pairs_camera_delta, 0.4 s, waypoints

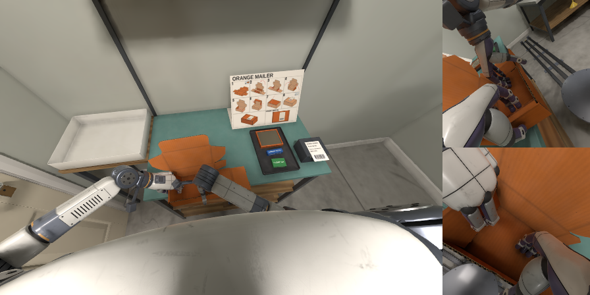R -81 207 679, 1 83 56, -18 -55 82, 82, tips 15 -3 124, 20 94 125, 4 93 125, -12 89 121, -28 91 109. L -220 197 669, 1 54 84, -98 17 -9, 31, tips 15 -27 124, 24 -73 126, 6 -73 125, -10 -41 63, -21 -39 57. Base. Head -9 57. Camera 1568, 0 -54 -84

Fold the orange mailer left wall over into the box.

R: position x=+3 y=+11 z=+6 rotation rx=-2.7 ry=+0.8 rz=-0.9 grip=+1 thumb thumb_x=+0 thumb_y=+1 thumb_z=+0 index index_x=+1 index_y=-1 index_z=+0 middle middle_x=+0 middle_y=+1 middle_z=+0 ring ring_x=+0 ring_y=+0 ring_z=+0 little little_x=+0 little_y=+0 little_z=+0 | L: position x=-6 y=+0 z=-1 rotation rx=+0.1 ry=-0.3 rz=+0.2 grip=-19 thumb thumb_x=+0 thumb_y=-4 thumb_z=-1 index index_x=+0 index_y=+6 index_z=-1 middle middle_x=+0 middle_y=+3 middle_z=-1 ring ring_x=+0 ring_y=+0 ring_z=+0 little little_x=+0 little_y=+0 little_z=+0 | base forward=+0 left=+0 turn_left=+0.0 | head pan=+0.1 tilt=+0.0
